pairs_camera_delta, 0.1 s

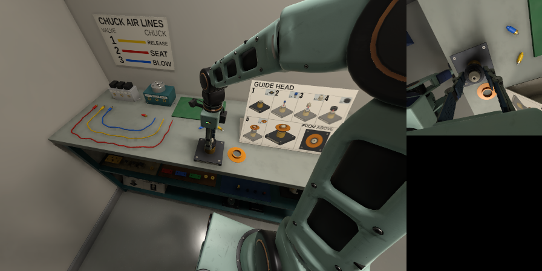R 31 21 602, 0 65 76, 28 -73 62, 53. Base. Camera 568, 0 -65 -76

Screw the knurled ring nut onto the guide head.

position x=+1 y=+1 z=+1 rotation rx=+0.0 ry=+18.8 rz=+22.1 grip=-14 | base forward=+0 left=+0 turn_left=+0.0
